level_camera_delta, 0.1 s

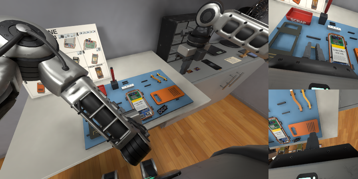R 223 269 361, 0 100 0, 91 0 41, 0. L -68 377 218, -34 54 77, 91 0 41, 16. Base. Head -15 47. Camera 410, 0 74 68, 100 0 0

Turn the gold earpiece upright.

R500500500500500500501 L499499502486500494498 B500500500 E499500
